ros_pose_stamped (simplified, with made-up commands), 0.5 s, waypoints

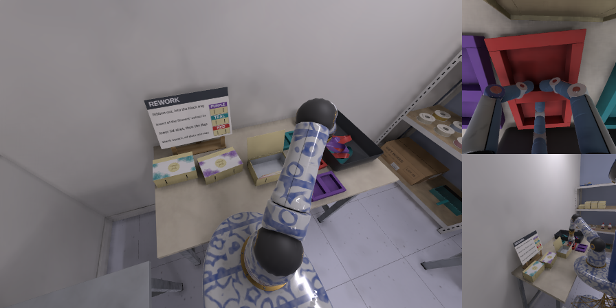R 411 -408 23, 1 1 -100, 88 -48 0, 21, tips 0 -18 144, 14 2 142, -19 13 146. Base. Camera 12 129 775, 60 -18 -78, -29 -96 0
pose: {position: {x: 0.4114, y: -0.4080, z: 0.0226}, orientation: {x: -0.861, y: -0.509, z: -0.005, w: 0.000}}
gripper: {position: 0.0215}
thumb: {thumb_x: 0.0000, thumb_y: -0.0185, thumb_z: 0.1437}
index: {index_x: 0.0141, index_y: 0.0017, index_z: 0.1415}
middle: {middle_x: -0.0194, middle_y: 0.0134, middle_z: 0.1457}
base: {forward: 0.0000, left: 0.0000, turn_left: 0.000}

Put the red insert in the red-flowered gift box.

pose: {position: {x: 0.4123, y: -0.4085, z: 0.0827}, orientation: {x: -0.861, y: -0.509, z: -0.005, w: 0.001}}
gripper: {position: 0.0084}
thumb: {thumb_x: 0.0000, thumb_y: -0.0174, thumb_z: 0.1440}
index: {index_x: 0.0119, index_y: 0.0133, index_z: 0.1444}
middle: {middle_x: -0.0111, middle_y: 0.0020, middle_z: 0.1417}
base: {forward: 0.0001, left: 0.0002, turn_left: 0.000}
